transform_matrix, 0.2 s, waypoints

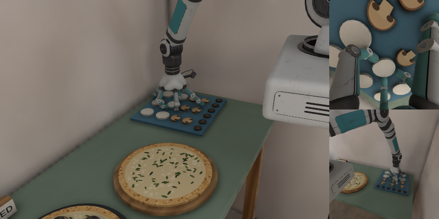R 577 -275 13, 0 0 -100, -1 100 0, 49, tips 0 -33 134, 112 -36 130, 19 26 133, -19 26 133, -112 -36 130. Base. Camera 107 694 574, 41 -78 -47, -89 -44 -5
matrix: -1.000 -0.009 0.000 0.577 -0.009 1.000 0.001 -0.275 0.000 0.001 -1.000 0.013; gripper: 0.049; thumb: 0.000 -0.033 0.134; index: 0.112 -0.036 0.130; middle: 0.019 0.026 0.133; ring: -0.019 0.026 0.133; little: -0.112 -0.036 0.130
base: 0.000 0.000 0.000

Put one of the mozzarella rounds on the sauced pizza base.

matrix: -1.000 -0.008 0.002 0.578 -0.008 1.000 0.002 -0.275 -0.002 0.002 -1.000 0.017; gripper: 0.034; thumb: 0.000 -0.031 0.133; index: 0.110 -0.035 0.132; middle: 0.017 0.024 0.132; ring: -0.018 0.024 0.132; little: -0.110 -0.035 0.132
